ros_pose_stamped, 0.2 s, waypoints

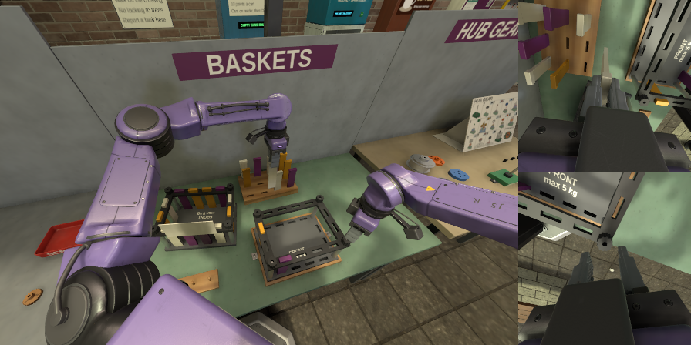R 462 -110 1021, -1 0 -100, 97 -25 -1, 38. L 584 205 1075, 0 -1 -100, -74 -67 1, 13. Base. Camera 123 36 1510, 63 31 -71, 45 -90 0
right_pose: {position: {x: 0.4624, y: -0.1097, z: 1.0213}, orientation: {x: -0.791, y: -0.611, z: 0.004, w: 0.000}}
right_gripper: {position: 0.0380}
left_pose: {position: {x: 0.5840, y: 0.2053, z: 1.0748}, orientation: {x: 0.913, y: -0.408, z: 0.000, w: 0.004}}
left_gripper: {position: 0.0129}
base: {forward: 0.0000, left: 0.0000, turn_left: 0.000}

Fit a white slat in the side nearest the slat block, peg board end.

right_pose: {position: {x: 0.4623, y: -0.1093, z: 1.0213}, orientation: {x: -0.791, y: -0.611, z: 0.004, w: 0.000}}
left_pose: {position: {x: 0.5260, y: 0.1764, z: 1.0997}, orientation: {x: 0.913, y: -0.408, z: 0.000, w: 0.004}}
left_gripper: {position: 0.0000}
